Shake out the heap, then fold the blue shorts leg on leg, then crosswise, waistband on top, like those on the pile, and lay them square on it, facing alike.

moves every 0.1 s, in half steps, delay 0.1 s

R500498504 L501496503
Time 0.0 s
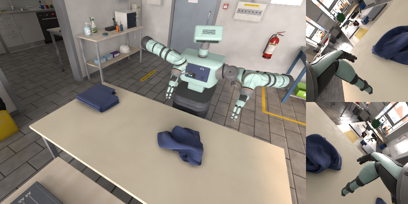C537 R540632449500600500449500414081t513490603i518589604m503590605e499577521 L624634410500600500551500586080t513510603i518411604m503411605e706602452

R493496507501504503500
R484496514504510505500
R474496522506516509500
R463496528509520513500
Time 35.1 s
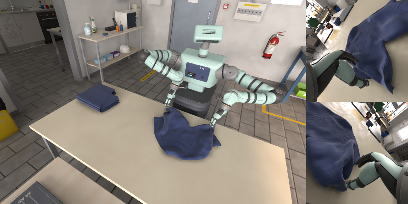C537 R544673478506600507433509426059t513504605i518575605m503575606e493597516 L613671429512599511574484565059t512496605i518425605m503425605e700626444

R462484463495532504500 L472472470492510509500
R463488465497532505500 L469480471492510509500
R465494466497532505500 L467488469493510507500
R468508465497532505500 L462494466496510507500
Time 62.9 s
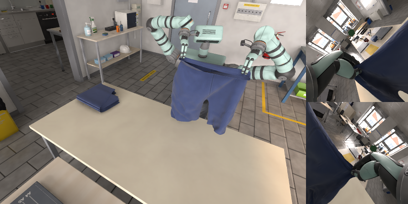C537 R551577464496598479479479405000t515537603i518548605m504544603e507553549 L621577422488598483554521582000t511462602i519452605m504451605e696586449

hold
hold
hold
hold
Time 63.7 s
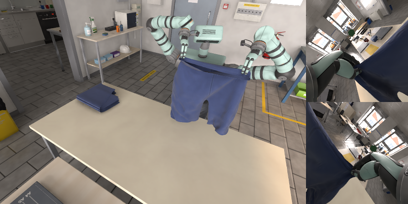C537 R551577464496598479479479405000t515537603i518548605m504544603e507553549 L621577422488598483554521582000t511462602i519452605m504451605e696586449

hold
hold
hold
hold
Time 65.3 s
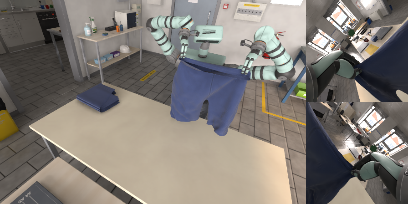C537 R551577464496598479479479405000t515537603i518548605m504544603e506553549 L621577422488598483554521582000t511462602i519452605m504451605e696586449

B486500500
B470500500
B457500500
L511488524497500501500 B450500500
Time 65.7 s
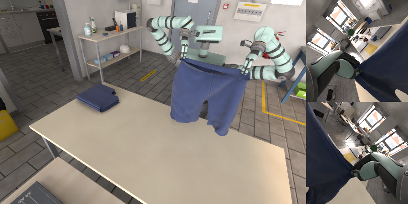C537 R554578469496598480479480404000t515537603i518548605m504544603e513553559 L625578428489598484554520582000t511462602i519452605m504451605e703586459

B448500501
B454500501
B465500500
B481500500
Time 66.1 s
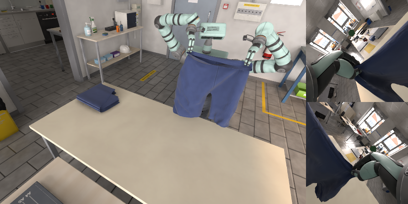C537 R568576492495598478479478405000t515537603i518548605m504544603e523553576 L638576451488598482554522581000t511462602i519452605m504451605e712586476

hold
hold
hold
hold
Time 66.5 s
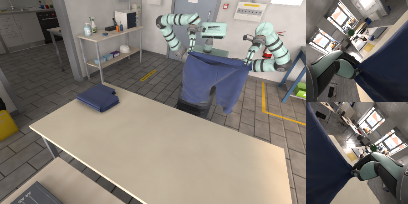C537 R567577491496598480479479404000t515537603i518548605m504544603e523553576 L638578450489598483554520582000t511462602i519452605m504451605e713587477

hold
hold
hold
hold
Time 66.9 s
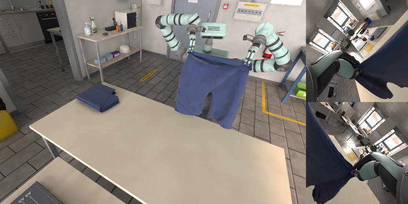C537 R568576493496598479479478405000t515537603i518548605m504544603e523553577 L639577452488598482554521582000t511462602i519452605m504451605e713586477

hold
hold
R501496506 L501494506
L502494508
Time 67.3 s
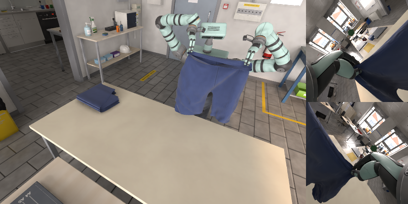C537 R568577492496598479479479405000t515537603i518548605m504544603e524553577 L638578450489598483554521582000t511462602i519452605m504451605e713586477

hold
R497498505
hold
hold
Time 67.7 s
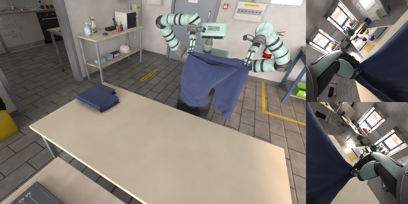C537 R568577492496598479479479405000t515537603i518548605m504544603e523553577 L638577451489598483554521582000t511462602i519452605m504451605e713586477

hold
hold
hold
hold
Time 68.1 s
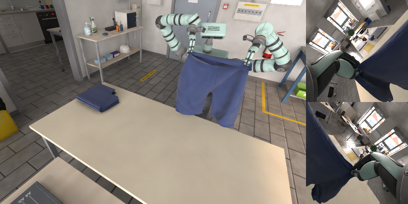C537 R568577492496598479479479405000t515537603i518548605m504544603e523553577 L638577451489598483554521582000t511462602i519452605m504451605e713586477

hold
hold
hold
hold
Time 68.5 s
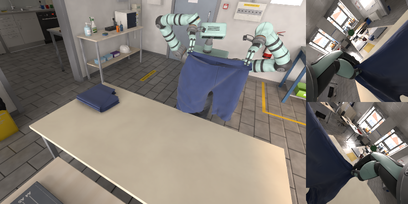C537 R568577492496598479479479405000t515537603i518548605m504544603e523553577 L638577451489598483554521582000t511462602i519452605m504451605e713586477

hold
hold
hold
hold
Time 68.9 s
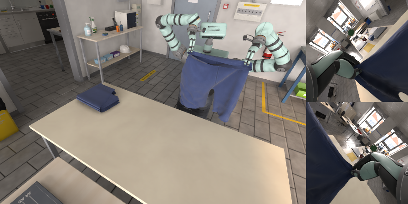C537 R568577492496598479479479405000t515537603i518548605m504544603e523553577 L638577451489598483554521582000t511462602i519452605m504451605e713586477

hold
hold
hold
hold
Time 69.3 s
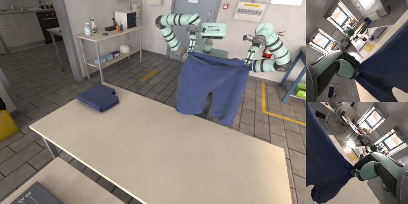C537 R568577492496598479479479405000t515537603i518548605m504544603e523553577 L638577451489598483554521582000t511462602i519452605m504451605e713586477

hold
hold
hold
hold
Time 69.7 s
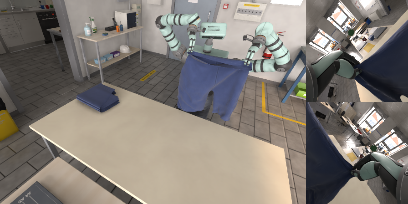C537 R568577492496598479479479405000t515537603i518548605m504544603e523553577 L638577451489598483554521582000t511462602i519452605m504451605e713586477

hold
hold
hold
hold
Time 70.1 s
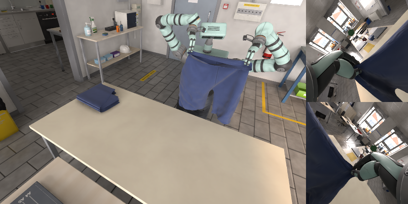C537 R568577492496598479479479405000t515537603i518548605m504544603e523553577 L638577451489598483554521582000t511462602i519452605m504451605e713586477

hold
hold
hold
hold
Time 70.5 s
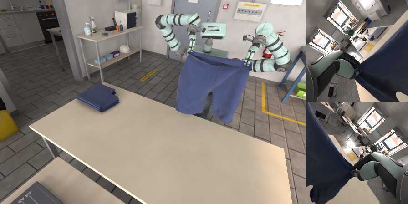C537 R568577492496598479479479405000t515537603i518548605m504544603e523553577 L638577451489598483554521582000t511462602i519452605m504451605e713586477

hold
hold
hold
hold
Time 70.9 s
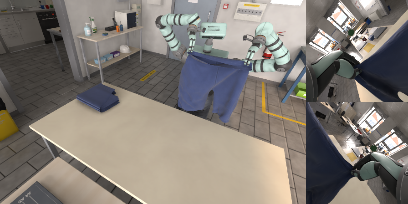C537 R568577492496598479479479405000t515537603i518548605m504544603e523553577 L638577451489598483554521582000t511462602i519452605m504451605e713586477

hold
hold
hold
hold
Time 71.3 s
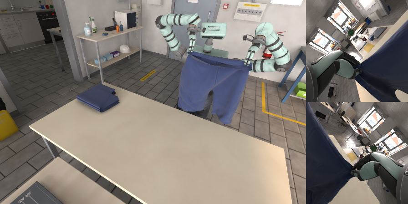C537 R568577492496598479479479405000t515537603i518548605m504544603e523553577 L638577451489598483554521582000t511462602i519452605m504451605e713586477

hold
hold
hold
hold
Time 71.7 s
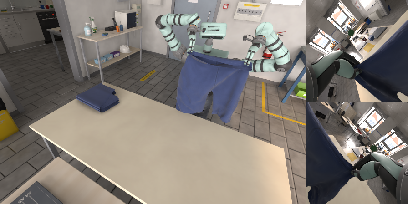C537 R568577492496598479479479405000t515537603i518548605m504544603e523553577 L638577451489598483554521582000t511462602i519452605m504451605e713586477

hold
hold
hold
hold
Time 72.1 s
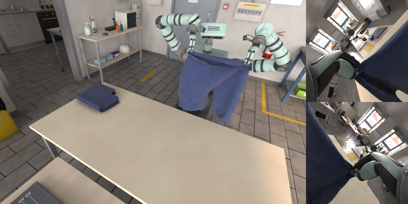C537 R568577492496598479479479405000t515537603i518548605m504544603e523553577 L638577451489598483554521582000t511462602i519452605m504451605e713586477

hold
hold
hold
hold
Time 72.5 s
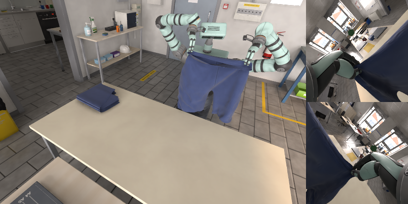C537 R568577492496598479479479405000t515537603i518548605m504544603e523553577 L638577451489598483554521582000t511462602i519452605m504451605e713586477

hold
hold
hold
hold
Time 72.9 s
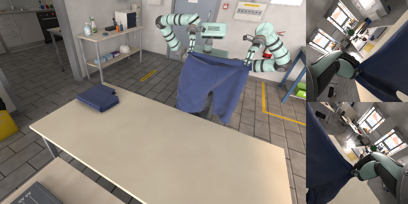C537 R568577492496598479479479405000t515537603i518548605m504544603e523553577 L638577451489598483554521582000t511462602i519452605m504451605e713586477

hold
hold
hold
hold
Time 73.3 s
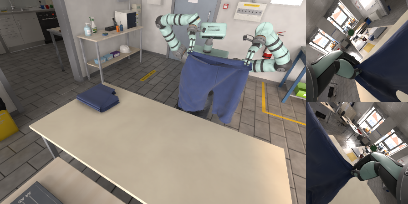C537 R568577492496598479479479405000t515537603i518548605m504544603e523553577 L638577451489598483554521582000t511462602i519452605m504451605e713586477

R506500516503498499500 L506500516501502498500
R513504528506498499500 L513504528504502498500
R516506534506500499500 L516504531505502496500
R516506534506498499500 L514502533505502496500
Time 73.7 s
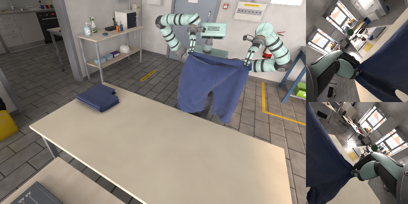C537 R570578495497598482479481404000t515537603i518548605m504544603e523552578 L640579454490598485555518581000t511462602i519452605m504451605e716586480

R517506532507498500500 L514504533505504496500
R516506531508498498500 L514504530505504496500
R516506531507498497500 L516504531507504497500
R516506531506498499500e494506494 L514504533507504497500
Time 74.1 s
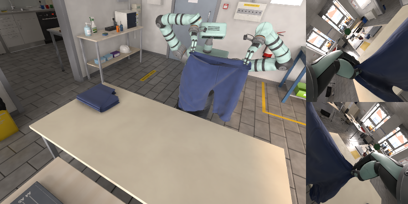C537 R574580502498599487481486403000t515537603i518548605m504544603e523552580 L643580461492599488557514581000t511462602i519452605m504451605e719586483

R516506531507498500500e494506491 L514504533505502496500
R515508529507500500500 L512506529505502496500
R509518520504500498500 L507516519
R502528508 L503528507
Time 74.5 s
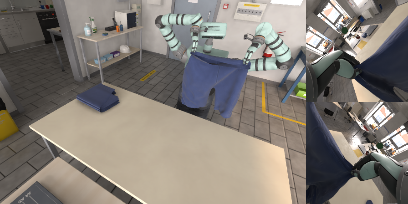C537 R577583508498600491481491402000t515537603i518548605m504544603e523553579 L646583467494600492559510580000t511462602i519452605m504451605e723586487

R499544502 L501544503501500498500
R499560502 L499558502
R498566503 L499564502
R498566503 L501564503
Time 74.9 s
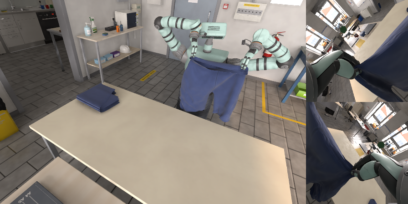C537 R577594508499600491481491402000t515537603i518548605m504544603e520556576 L646594467495600493559509580000t511462602i519452605m504451605e729587496

R495562497 L497562498
R492562490 L490562489
R487562482 L486560481
R484560478 L485558476
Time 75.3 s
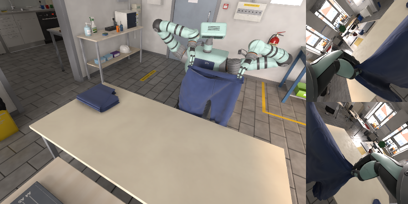C537 R576609506499600491481491402000t515537603i518548605m504544603e517560571 L645609465495600493559509580000t511462602i519452605m504451605e732587501

R481556474 L483556475
R480554473 L481554474
R477550469 L480550468
R477548466499502502500e494522472 L478546464
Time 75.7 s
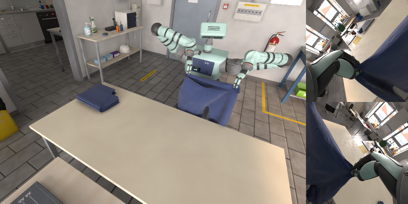C537 R572623499499600492482492402000t515537603i518548605m504544603e515566564 L641623458495600493559508580000t511462602i519452605m504451605e729588496

R474546462e497522472 L474544462499498502500
R474542459500502500500 L474542459497496501500
R472540458 L472540458
R470540457e497524475 L472538458500498500500
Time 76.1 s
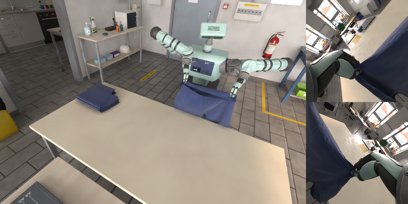C537 R567633490499600492480492402000t515537603i518548605m504544603e513572558 L636634448495600493558509581000t511462602i519452605m504451605e724593485

R469538456497502501500e499522476 L473536457500498500500
R470536457 L472536456497496501500
R472536456 L472536456e465528458
R470536454500502500500 L472536456500498500500e463524462
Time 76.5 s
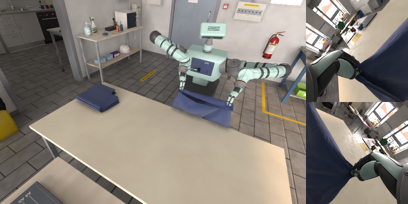C537 R561643479498600492479492403000t515537603i518548605m504544603e513577553 L629643438495600493556509582000t511462602i519452605m504451605e717599475

R469536456 L472536456500498500500e466530464
R470538457 L472536458
R470538457497502501500 L474538459497498501500
R470538457 L475538458
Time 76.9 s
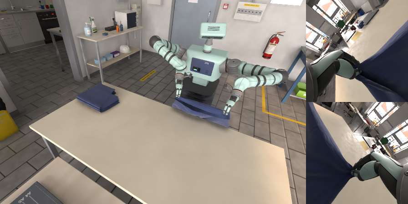C537 R554652469498600492479492403000t515537603i518548605m504544603e513585547 L623652428495600493556508583000t511462602i519452605m504451605e710606468

R472540456 L472538458
R472540456 L472540458
R470538457 L473540457
R470538457 L473538457499498502500
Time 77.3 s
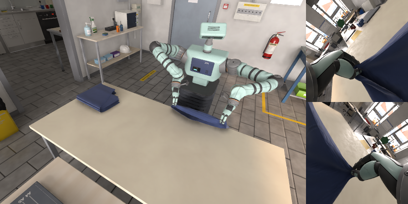C537 R548662459498600492478492403000t515537603i518548605m504544603e514593541 L617662417495600493555508583000t511462602i519452605m504451605e702614463

R470538457 L472538458
R472538456 L472538458
R470538454 L473538457498498499500
R470536454 L473538457
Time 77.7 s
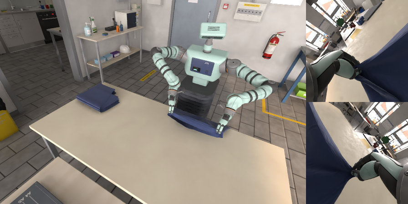C537 R542672448498600492478492403000t515537603i518548605m504544603e517602536 L611672407495600493554508583000t511462602i519452605m504451605e693621459

R469536456 L472538456
R470536457 L472534458
R475528465 L478526467
R482516476 L485518479
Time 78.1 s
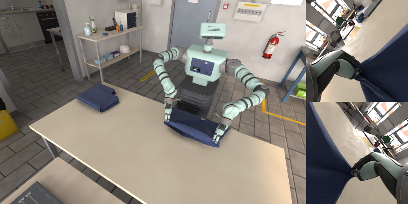C537 R536681438498600492478492403000t515537603i518548605m504544603e521612530 L605681397496600493554508584000t511462602i519452605m504451605e682628457

R490504489 L492506490
hold
L501494503
hold
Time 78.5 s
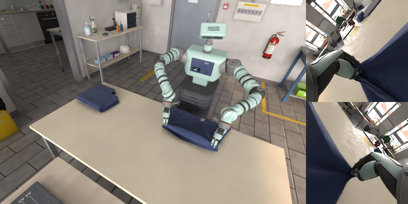C537 R535683436498600492478491403000t515537603i518548605m504544603e523613529 L604683395496600493554508584000t511462602i519452605m504451605e680629457

hold
hold
L498496503
hold
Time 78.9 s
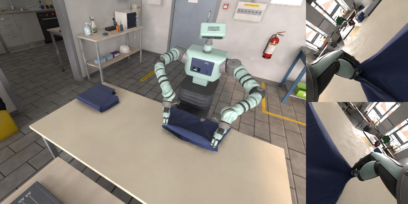C537 R535683436498600491478491403000t515537603i518548605m504544603e523614529 L604683395496600493554508584000t511462602i519452605m504451605e680629457

hold
hold
hold
hold
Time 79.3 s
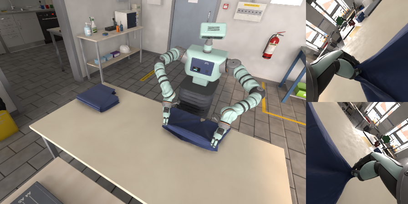C537 R535683436498600491478491403000t515537603i518548605m504544603e523613529 L604683395496600493554509584000t511462602i519452605m504451605e680629457

hold
hold
hold
hold
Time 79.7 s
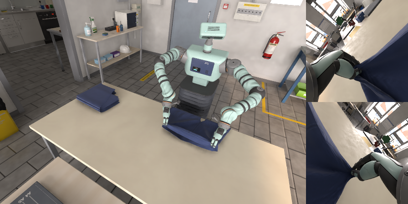C537 R535683436498600491478491403000t515537603i518548605m504544603e523613529 L603683395496600493554508584000t511462602i519452605m504451605e680629457

hold
hold
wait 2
B502500500
B511500500
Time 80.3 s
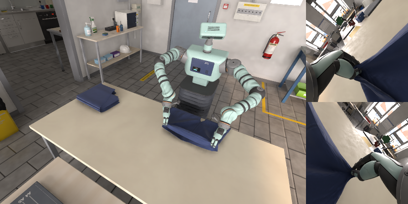C537 R535683436498600491478491403000t515537603i518548605m504544603e522613529 L603683395496600493554509584000t511462602i519452605m504451605e680629457

B523500500
B534500500
B543500500
L495500497500500500500 B550500500
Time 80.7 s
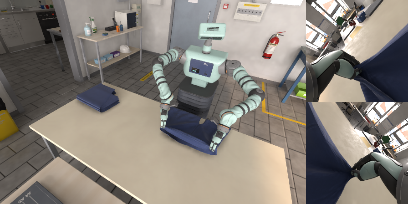C537 R527683424498600491478491403000t515537603i518548605m504544603e516614517 L596683382496600493554508584000t511462602i519452605m504451605e672629445

R499496502 B552500500
B549500500
B544500500
B536500500
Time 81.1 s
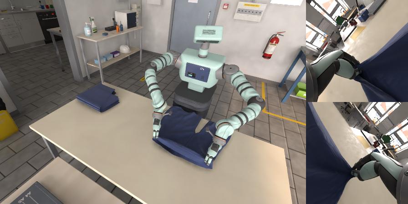C537 R516684404498600492478491403000t515537603i518548605m504544603e504613498 L585684363496600493554508584000t511462602i519452605m504451605e662629426

B525500500
B513500500
hold
hold
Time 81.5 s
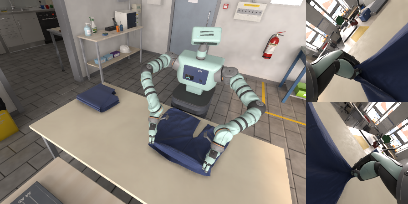C537 R512683398498600491478491403000t515537603i518548605m504544603e500613492 L581683357496600493554509584000t511462602i519452605m504451605e659629420

hold
hold
hold
hold
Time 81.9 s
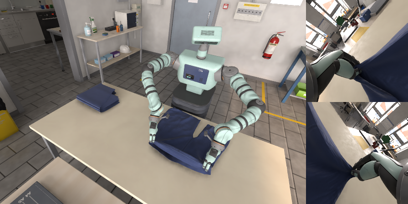C537 R513683399498600491478491403000t515537603i518548605m504544603e501614492 L581683358495600493554509584000t511462602i519452605m504451605e658629420

hold
hold
hold
hold
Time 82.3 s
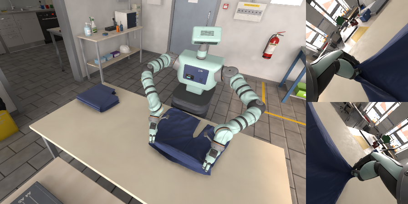C537 R513683399498600491478491403000t515537603i518548605m504544603e501613492 L582683358495600492554509584000t511462602i519452605m504451605e658629420

hold
hold
hold
R501496503
R498496499494500501500 L499496502
